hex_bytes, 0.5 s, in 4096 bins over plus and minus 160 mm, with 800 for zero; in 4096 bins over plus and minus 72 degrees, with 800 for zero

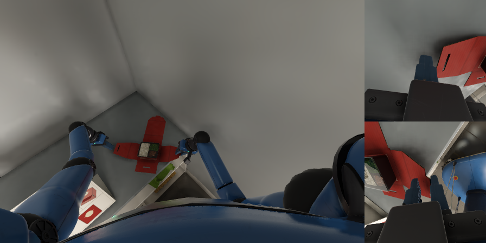R -16 843 323, -47 88 5, 88 47 -9, 20. L -428 875 368, 37 93 -4, 92 -37 -10, 0. Base. Camera 1753, 0 85 53, 100 0 0

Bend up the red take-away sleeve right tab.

80761E6A3775801802FFF800800800800800800FFF800800800
